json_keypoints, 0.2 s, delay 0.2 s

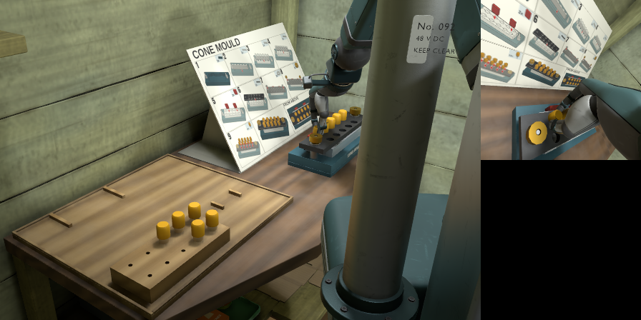R 643 177 87, 0 0 -100, 97 26 0, 10, tips 15 29 124, 15 64 125, 7 45 63. Base. Camera -421 262 515, 89 8 -44, 10 -100 1
{"arm": {"points": [643.0, 176.7, 206.7, 628.0, 173.2, 86.7, 657.3, 181.1, 86.7], "thumb": [15.1, 29.1, 124.1], "index": [15.2, 63.8, 125.3], "middle": [6.9, 45.1, 63.3]}, "base": [0.0, 0.0, 0.000]}

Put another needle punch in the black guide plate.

{"arm": {"points": [643.1, 176.9, 206.3, 626.0, 172.6, 86.3, 659.6, 181.6, 86.2], "thumb": [15.1, 26.5, 124.1], "index": [15.4, 67.2, 125.3], "middle": [6.4, 44.6, 69.4]}}
